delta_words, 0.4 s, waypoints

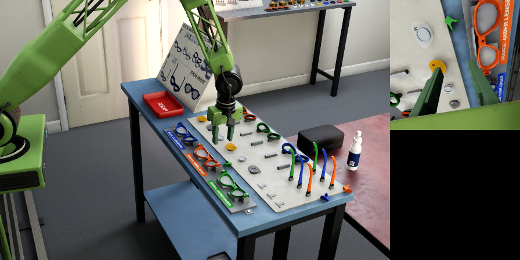R 101 794 1350, -4 100 8, -91 0 -42, 47. Base. Camera 1705, 0 49 87, 100 -1 0

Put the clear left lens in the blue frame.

R left 1 down 14 away 108 tipnear 4 tipright 2
